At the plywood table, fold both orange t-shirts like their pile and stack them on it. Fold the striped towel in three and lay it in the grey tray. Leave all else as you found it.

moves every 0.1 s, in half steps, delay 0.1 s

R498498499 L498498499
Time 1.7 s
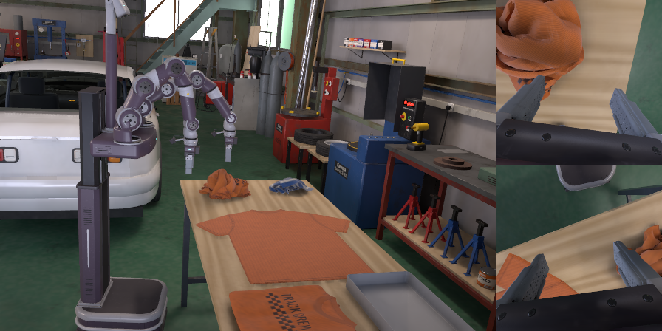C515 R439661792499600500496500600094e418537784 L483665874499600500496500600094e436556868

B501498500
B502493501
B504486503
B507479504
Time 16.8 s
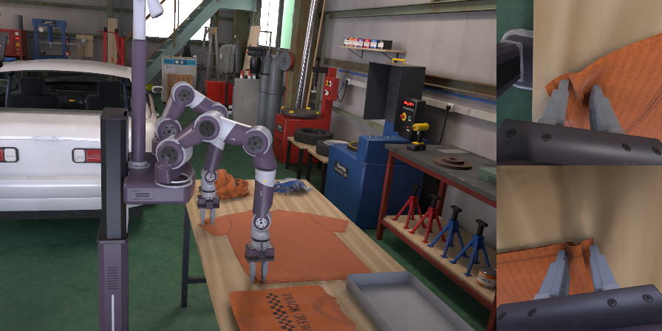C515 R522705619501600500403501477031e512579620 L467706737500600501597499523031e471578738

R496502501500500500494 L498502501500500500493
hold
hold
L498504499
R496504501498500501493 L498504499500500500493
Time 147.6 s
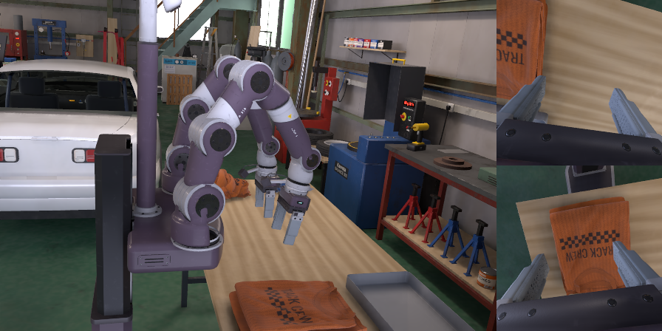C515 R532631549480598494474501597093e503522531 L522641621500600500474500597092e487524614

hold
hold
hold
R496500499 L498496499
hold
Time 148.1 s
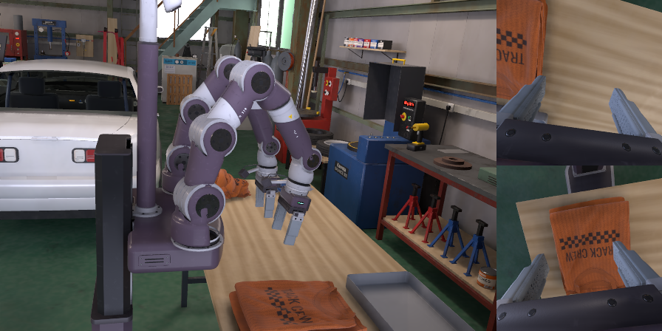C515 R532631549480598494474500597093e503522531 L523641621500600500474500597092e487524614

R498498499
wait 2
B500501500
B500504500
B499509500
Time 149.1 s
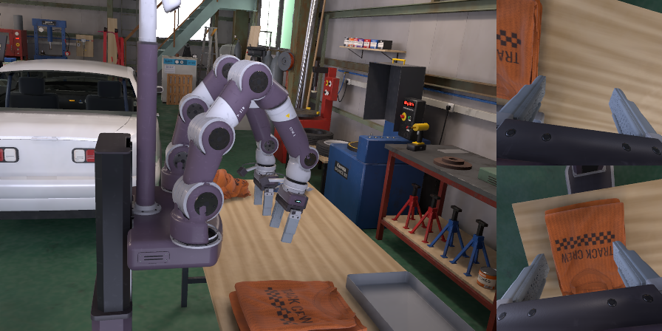C515 R530631554480598494474500597093e501522536 L521641626500600500474500596092e485524620

B498532501
B497537501
B496541500
B496545500
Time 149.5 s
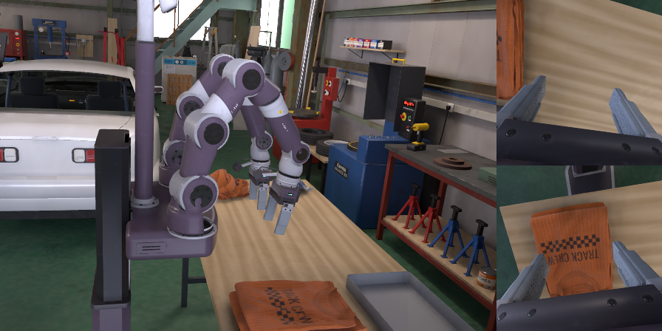C515 R526631567480598494474500597093e497522550 L517641639500600500474500596092e480524633

B496549500
B496552500
B496555501
B495559501
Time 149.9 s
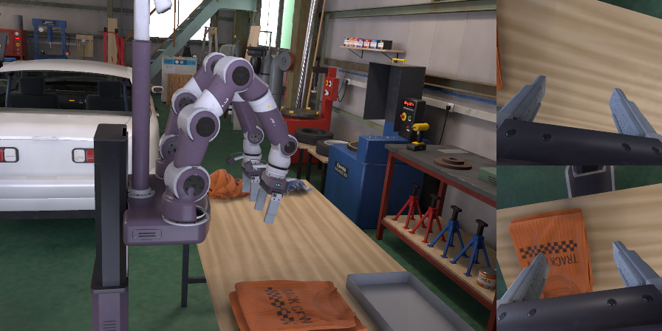C515 R519631588480598494474500597093e490522570 L510641660500600500474500596092e473524653

B495562500
B495564500
B495566501
B494568501
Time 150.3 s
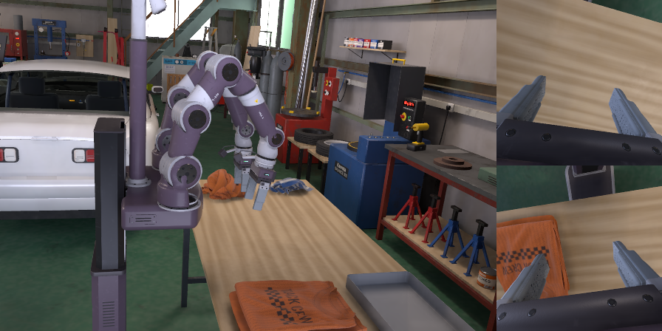C515 R510631613480598494474500597093e481522596 L501641686500600500473500596092e465524679

B494570501
B494571500
B494572500
B494574501
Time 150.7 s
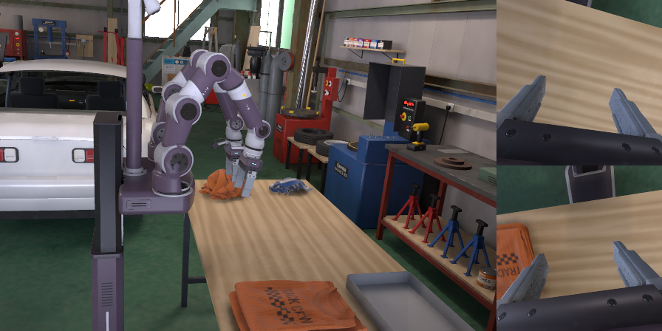C515 R501631643480598494474500596093e472522625 L491641715500600500473500596092e455524708

B494574501
B494574500
B494574500
B494573501
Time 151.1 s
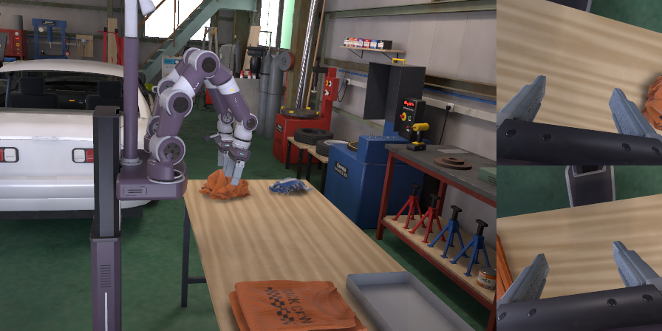C515 R490631674480598494474500596093e462522656 L481641746500600500473500596092e445524739

B494573501
B494572501
B494570500
B495568500
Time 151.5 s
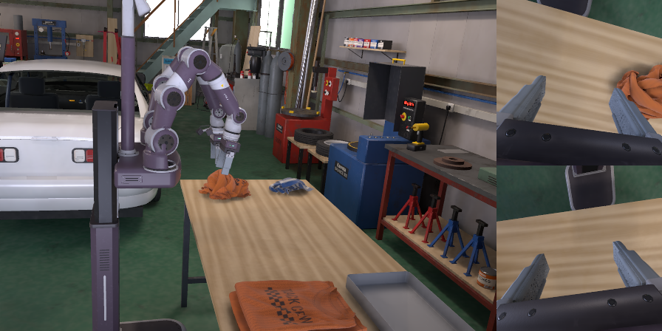C515 R480631705480598494473500596093e451522687 L470641777500600500473500596092e434524770

B495567501
B495564501
B495561500
B495559500
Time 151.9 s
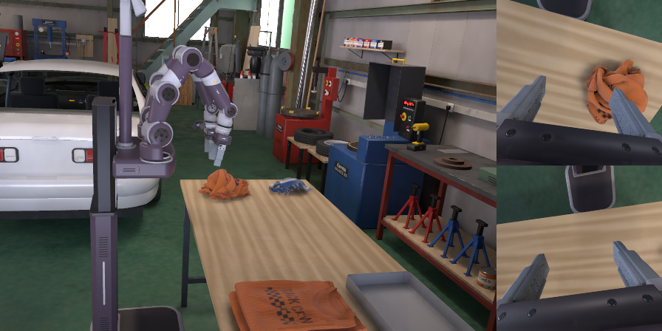C515 R471631733480598494473501596093e442522715 L461641805500600500473500596092e425524798

B495556501
B496552501
B496549500
B496545500
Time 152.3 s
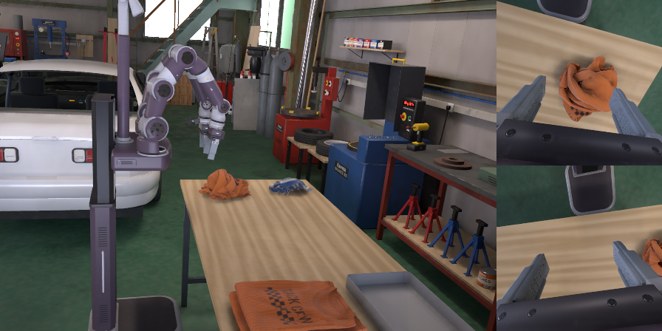C515 R463631757480598494473501596093e434522738 L453641829500600500473500596092e417524822

B497541500
B497537501
B497533500
B498528500
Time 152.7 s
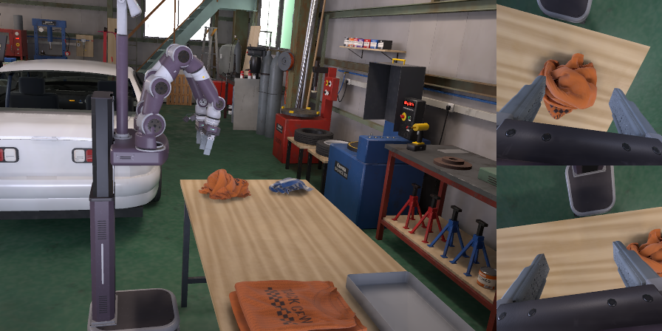C515 R457631775480598494473501596093e428522756 L447641847500600500472500596092e411524839

B498524500
B498519500
B499514500
B500509500
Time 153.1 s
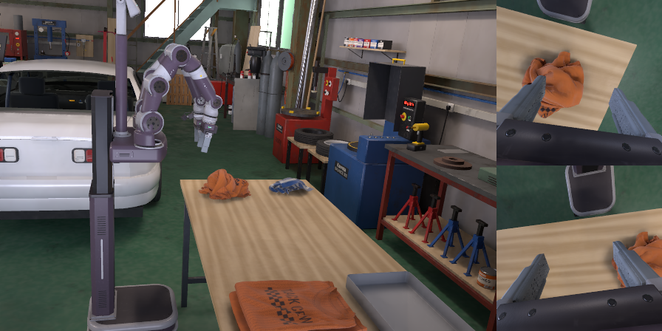C515 R453631785480598494473501596093e424522766 L443641857500600500473500596092e407524849

B500505500
hold
hold
hold
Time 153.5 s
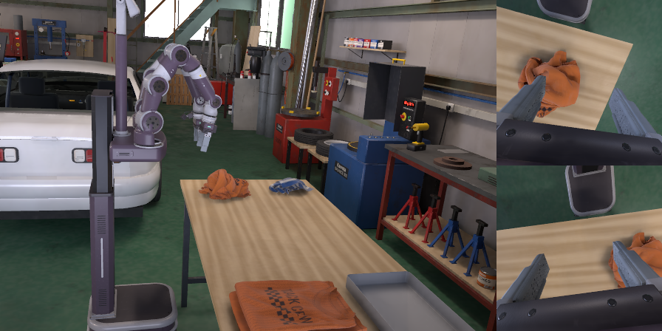C515 R453631787480598494473501596093e424522769 L443641859500600500473500596092e406524852

hold
hold
B501500500
B510500499
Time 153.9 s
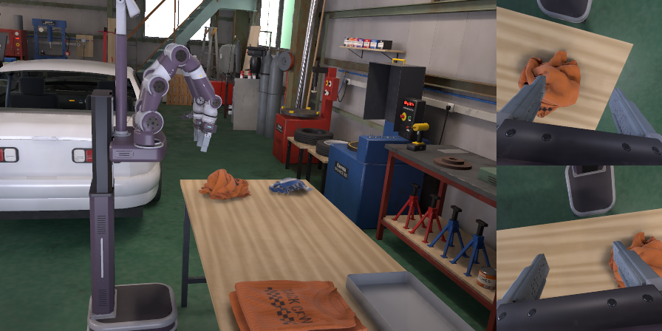C515 R453631787480598494473500596093e424522769 L443641859500600500472500596092e407524852

B524499497
B537498495
B546497494
B550497494
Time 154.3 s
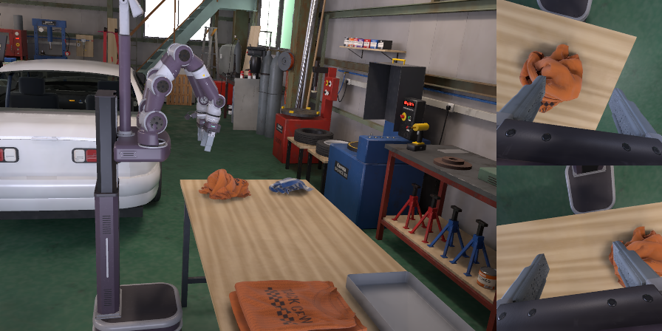C515 R457630788481598494474500596093e433522770 L448640860501600500473500596092e416524854

B547497494
B538498495
B524499497
B509500499
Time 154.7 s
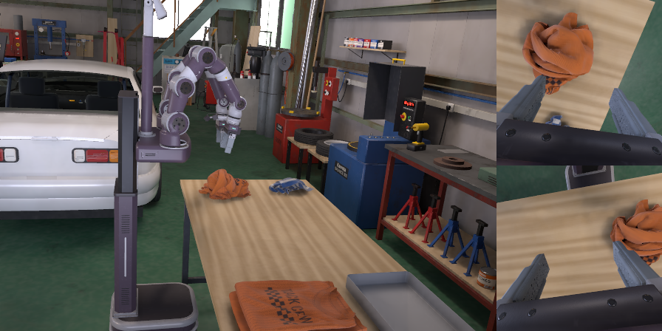C515 R483631790479598494475500597093e452522773 L475641863500600500475500597092e437523856

hold
hold
hold
hold
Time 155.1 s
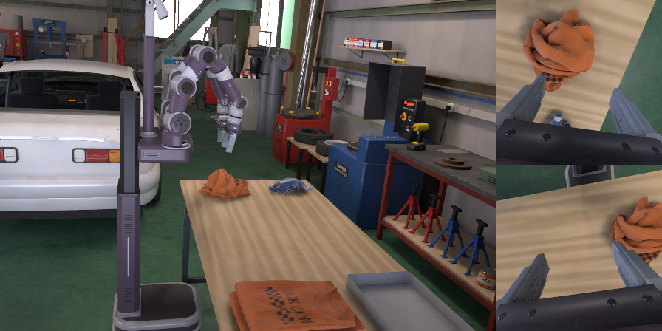C515 R482630790480598495476500597093e453522773 L474640863501600500475500597092e438523857

hold
hold
hold
hold
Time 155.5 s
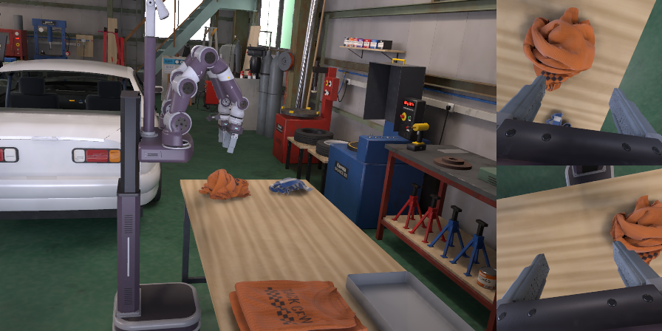C515 R484631791480598494476500597093e454522773 L476641863500600500475500597092e439524857

hold
R505504503502492499500 L505504503500508500500
R513512509502484499500 L510508505500516500500
R518518511502478499500 L515512508500524500500
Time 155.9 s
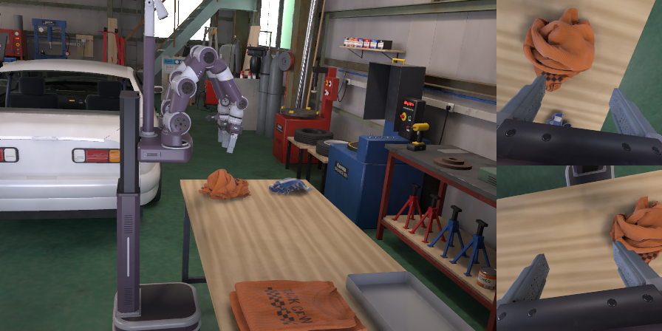C515 R484631791480598495473500596093e455523773 L476641863500600500478500597092e440524857

R521520515503472497500 L517514510500528500500
R521520515503470497500 L517514510500530500500
R519520515503470497500 L515514510502530499500
R519520515505470496500 L516514512501530498500
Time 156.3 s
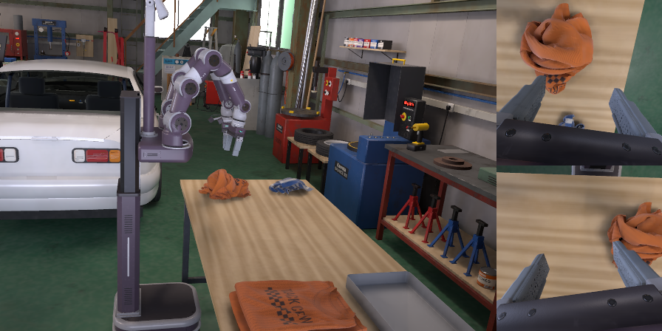C515 R488636794482598493455498589093e460526777 L480644865499600499498501600092e445527859

R519522515505472496500 L515514510499530498500
R520522513504472499500 L517514510500530500500
R521520515503470497500 L517516510500530500500
R521520515503470497500 L517516510502530499500
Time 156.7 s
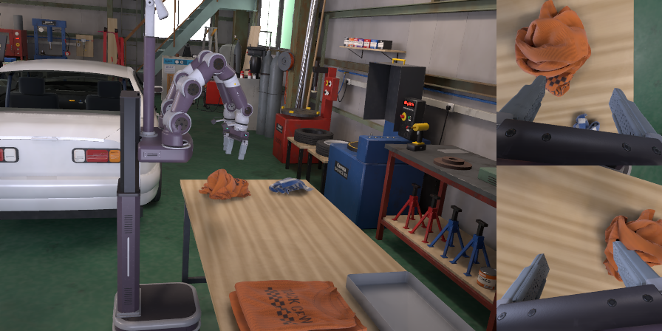C515 R492640797485599492438497579093e464529781 L483647867500600499518500598092e449530860

R521520515503472497500 L515514510502530499500
R521520515505472496500 L515514510500530500500
R519522515506470498500 L517514510499530498500
R521520517503470497500 L517514510499530498500
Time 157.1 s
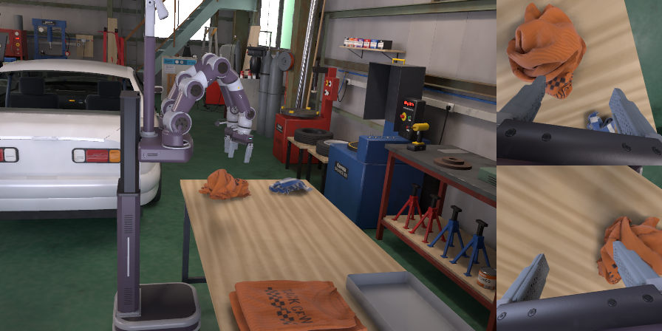C515 R498646801488599492421496561093e468533784 L488652870499600500543500590092e454533862

R521520515503470497500 L517514510502532499500
R519520515503470497500 L515514510502532499500
R521520515505472496500 L515514510500530500500
R521522515506472498500 L517514510499528498500
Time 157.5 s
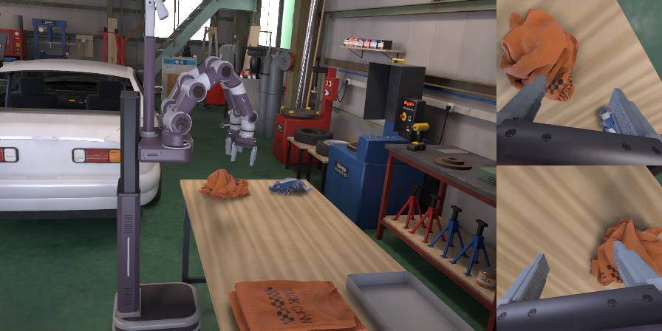C515 R503650805492599492409495540093e472538787 L492655873500600500564500577092e458537864

R521522515504472499500 L517516510501530498500
R521520515503470497500 L517514510502530499500
R519520515503470497500 L517514510500530500500
R520520517505472496500 L515514510500530500500
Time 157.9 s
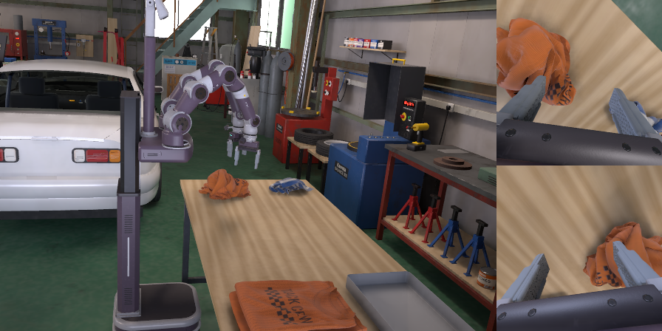C515 R508656808494600494402495519093e476542790 L496659875500600500579500561092e461541866

R521520517505472496500 L515514510500530500500
R521520515503470497500 L517514510501530498500
R521520515503470497500 L517514510501530498500
R519520515505472496500 L517514510500530500500
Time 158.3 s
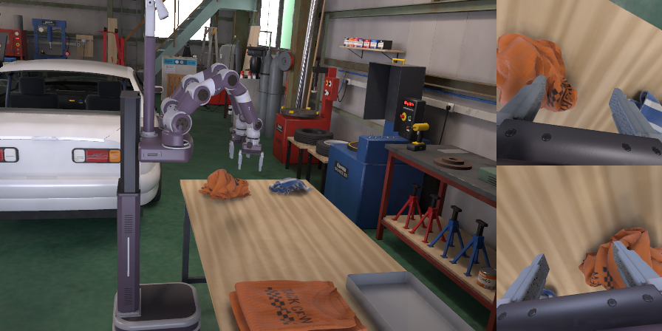C515 R513661812497600495400497496093e479547792 L500663877500600500591500540092e465545867

R519520515506472498500 L517514510500530500500
R521520515504470499500 L517514508502530499500
R521520515503472497500 L517514508501528498500
R516516512503478497500 L515510508499524498500
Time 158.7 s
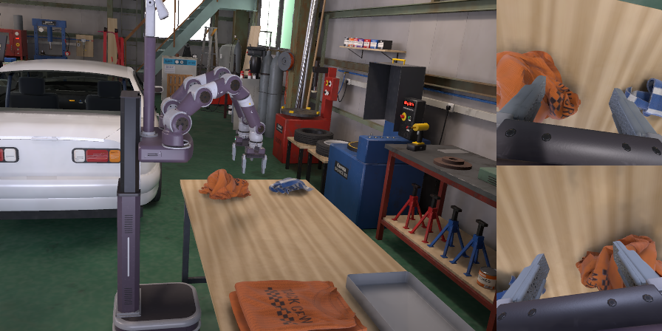C515 R518665815498600498403498477093e483553794 L504666880499600500598501521092e468550869

R509510508503484497500 L508508506500516500500
R503504503501492498500 L502502501500508500500
hold
hold
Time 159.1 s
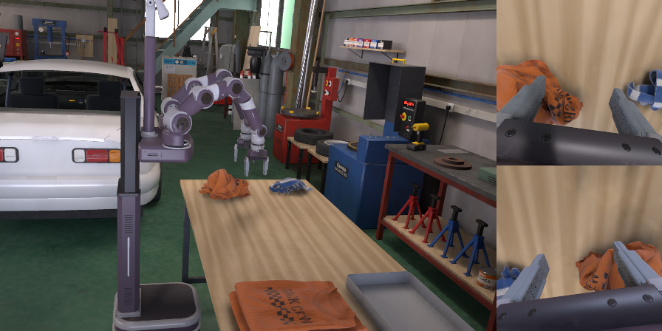C515 R521668818500600500408500462093e484556795 L507668881500600500600500505092e470552870

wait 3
R499498498
hold
R499498498
hold
hold
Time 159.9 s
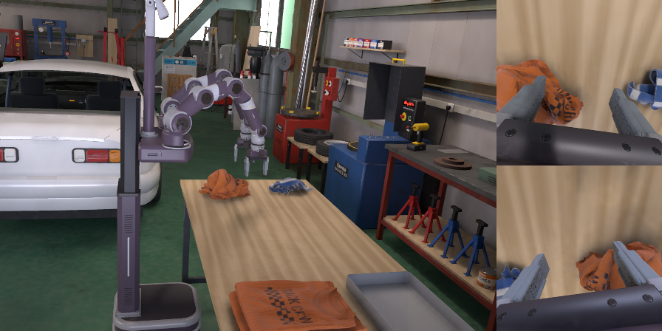C515 R521668818500600500408500462093e484556795 L507668881500600500600500505092e470552870

R495512510500494500500 L499500504
R490528522500488500500 L500502508
R486540531500482500500 L500504515
R486548537502478499500 L501506518
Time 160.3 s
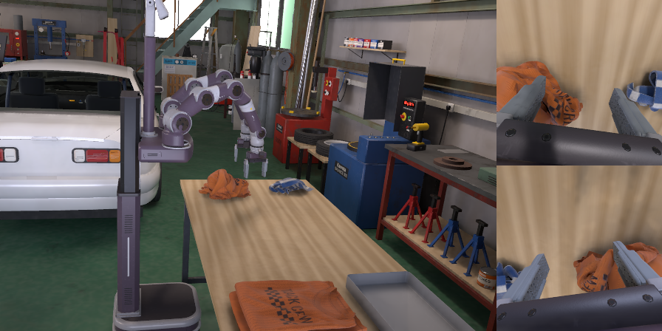C515 R520673821500600499410500456093e485558797 L507669883500600500600500505092e470553871

R485552542502478499500 L501506518502500499500
R484550540502480499500 L501504516
R486540531502482499500 L501502512
R490528522502486499500 L500502508
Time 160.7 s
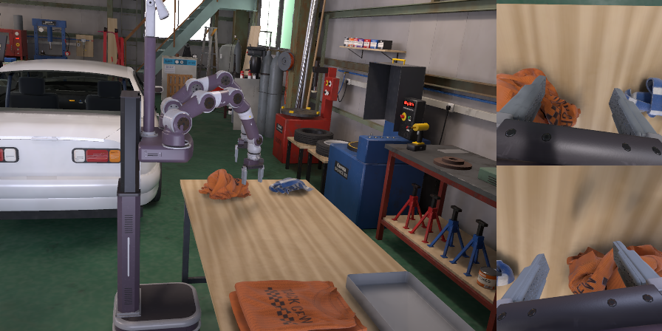C515 R517684830500600500418500442093e485568804 L508671887500600500600500505092e470555873

R493514510 L499500504
hold
R499498498500500500500
hold
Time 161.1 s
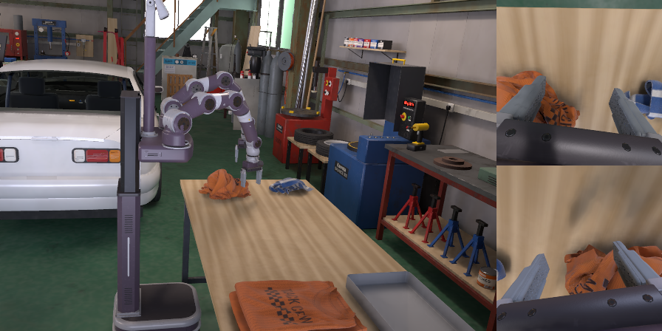C515 R516687832500600500421500439093e485572807 L508671888500600500600500505092e470555874

hold
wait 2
L499498496
hold
hold
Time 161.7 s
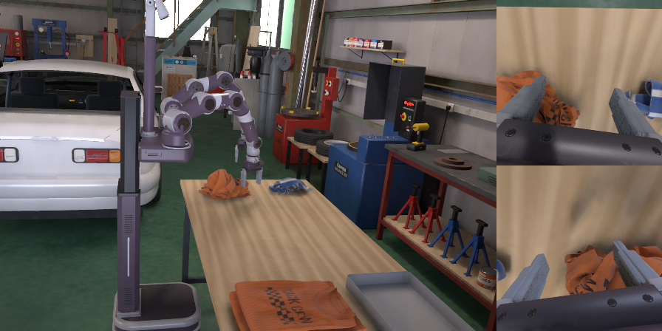C515 R516687832500600500421500438093e485572807 L508671888500600500600500505092e470555874

hold
R495500497500492500500
R493502498500484500492
R492502500500478500500
R492504500500474500486
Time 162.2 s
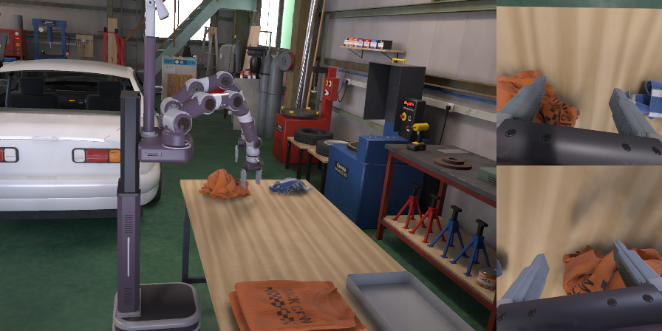C515 R516687832500600500425500434093e485573807 L508671888500600500600500505092e470555874

R492506500500472500500
R492506500502472499494
R491504498502472499500
R491504498500472500494
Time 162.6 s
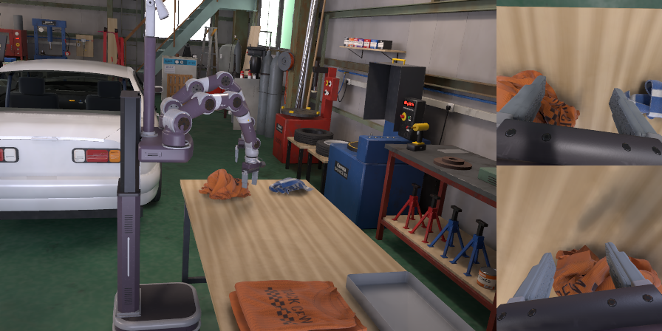C515 R514689833499600500440500420073e484573807 L508671888500600500600500505092e470555874

R489504499500472500500
R489506499500472500494
R491506498499472498500
R492506500499472498494
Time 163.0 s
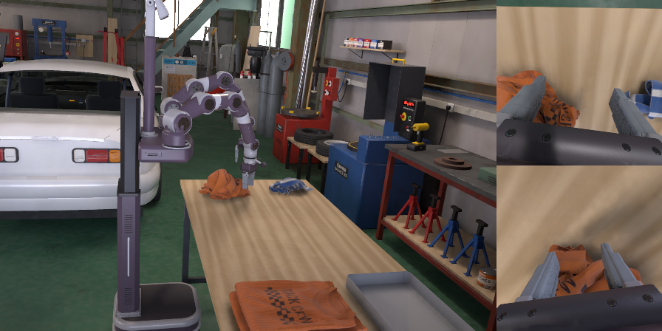C515 R513690833499600500457500410060e484574808 L508671888500600500600500505092e470555874

R492504500500472500500
R490504501502472499494
R489504499502472499500
R491504498500472500494
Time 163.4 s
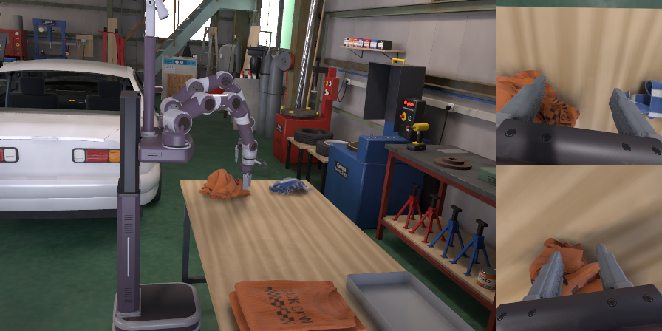C515 R511692833500600500480500402049e483575809 L508671888500600500600500505092e470555874

R492506500500472500500
R492506500500474500497
R493504498500478500500
R493502498500484500500
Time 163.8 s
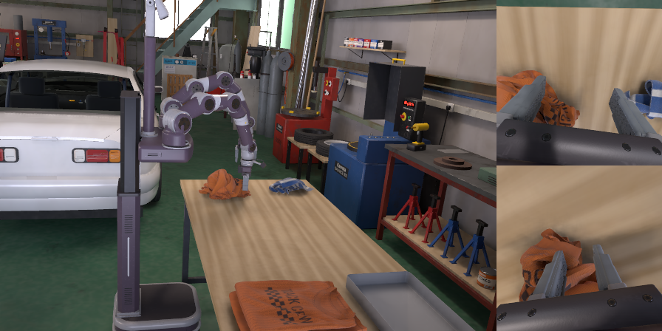C515 R509693834500600500501500400040e483576810 L508671888500600500600500505092e470555874

hold
hold
hold
R494506500506500500500
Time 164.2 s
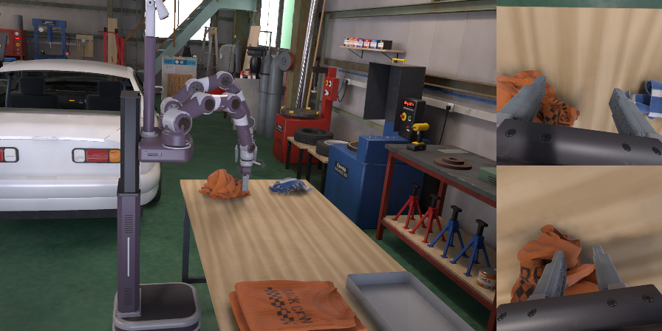C515 R509694834499600500508500400040e482576810 L508671888500600500600500505092e470555874

R490514503513500501500
R490518503516500499500
R492522502516500499500
R496526501512500499500
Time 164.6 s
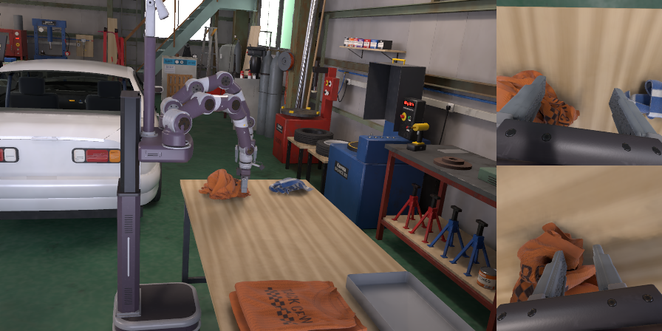C515 R507697834499600508508508401040e483577809 L508671888500600500600500505092e470555874

R498526499
R499522498
R499514498
R498508499
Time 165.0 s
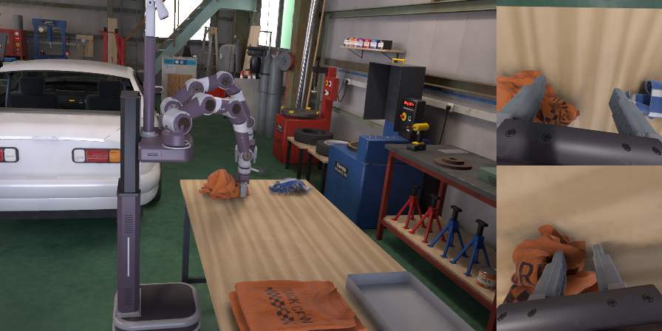C515 R507702835500599513508513401040e484582808 L508671888500600500600500505092e470555874

hold
hold
hold
R498500501502500501492
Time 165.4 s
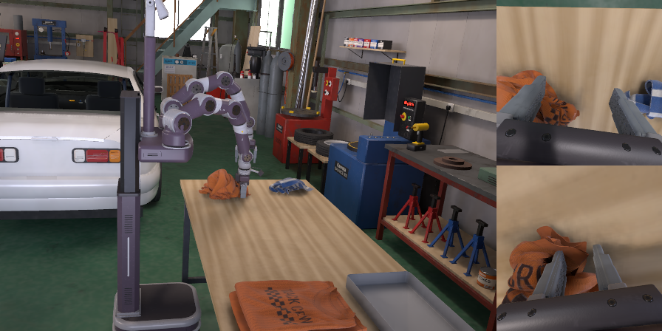C515 R507703835500599513508513401040e484583808 L508671888500600500600500505092e470555874

R499500504505500503500
Re495510489 Le504502499
Re485514485 Le504502501
R498498499e483514484 Le504502501
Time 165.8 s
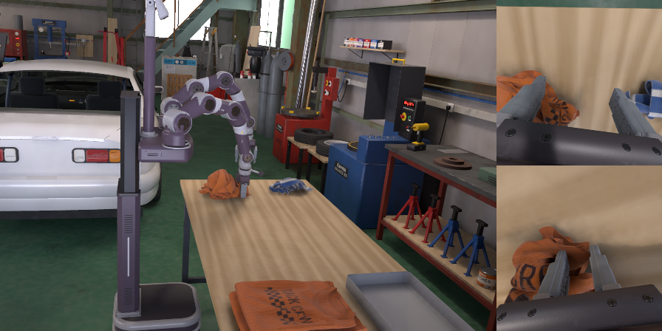C515 R507703836499599515508516402032e484584807 L508671888500600500600500505092e471555874

Re481516485 Le503502503
Re480520483 Le503502503
Re480522481 Le502502501
Re478524481 Le502500499
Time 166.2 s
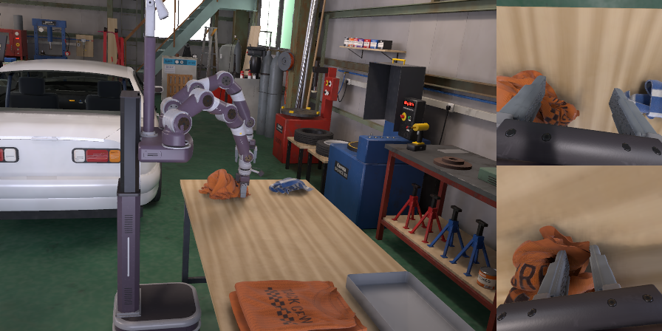C515 R507703836499599515508515402032e479587803 L508671888500600500600500505092e471555874

Re477526479 Le502500499
Re477528479 Le502500499
Re477530479 Le502500499
Re477532479 Le504502499
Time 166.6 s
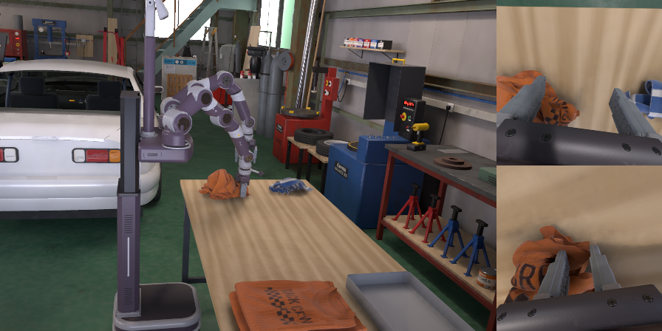C515 R507703836499599515508515402032e474592799 L508671888500600500600500505092e471555874

R498500501504498501491e482524482
R497500505511500501500
R498500507513500502484
R498498507513500501500
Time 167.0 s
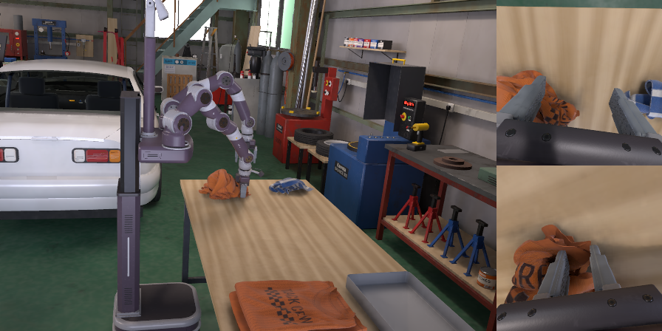C515 R507703836498598519508519402032e470597795 L508671888500600500600500505092e471555874

R498498507508500500490
R500496506504500499490
R499498504500500500490
R497498505500500500490
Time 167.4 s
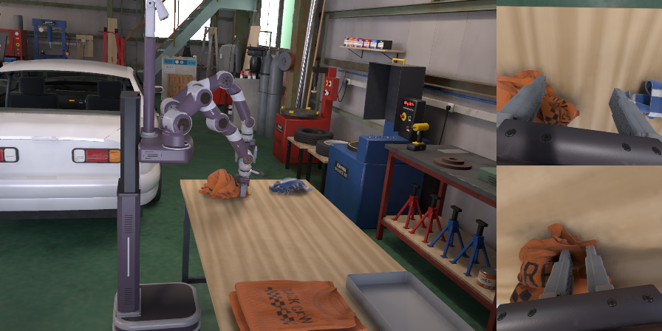C515 R507703838498597525508525404020e470597794 L508671888500600500600500505092e471555874

R497498505500500500494
R498498501500500500494
hold
hold
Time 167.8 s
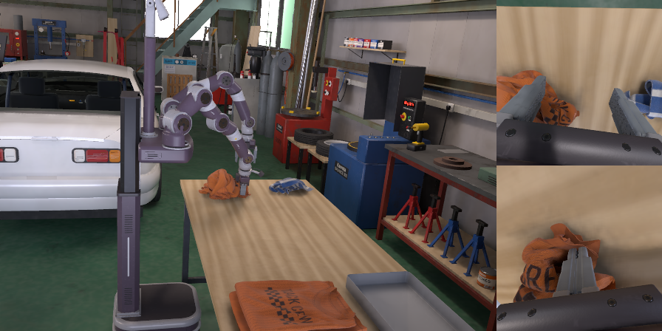C515 R506703839498597525508525404002e470597794 L508671888500600500600500505092e471555874

R499498498500500500495
hold
hold
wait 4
R498492499502500499510
